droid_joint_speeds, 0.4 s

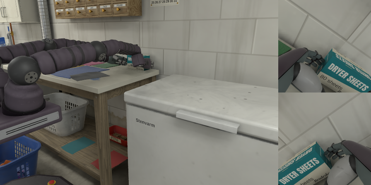R joints 2 76 15 28 34 14 5, 955 -63 897, 44 83 -34, 88 -47 0, 114, tips 15 -24 137, 21 109 141, 4 109 141, -13 110 136, -28 111 118. L joints 7 76 30 33 9 10 15, 955 75 897, 44 -83 -34, -88 -47 0, 114, tips 15 24 137, 21 -110 140, 4 -109 140, -13 -110 136, -28 -111 118. Torso joints 440. Camera -314 -1067 1181, 74 60 -30, 62 -78 -2

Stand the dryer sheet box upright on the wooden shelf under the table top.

[0.07, -0.09, 0.12, 0.20, 0.07, -0.08, -0.19, 0.00, 0.000, 0.000, 0.000, 0.000, 0.000, 0.000, 0.000, 0.000, 0.000, 0.000, 0.000, 0.000, 0.000, 0.000, 0.000, 0.08, -0.11, 0.05, 0.26, 0.06, -0.13, -0.09, 0.00, 0.000, 0.000, 0.000, 0.000, 0.000, 0.000, 0.000, 0.000, 0.000, 0.000, 0.000, 0.000, 0.000, 0.000, 0.000, 0.000]
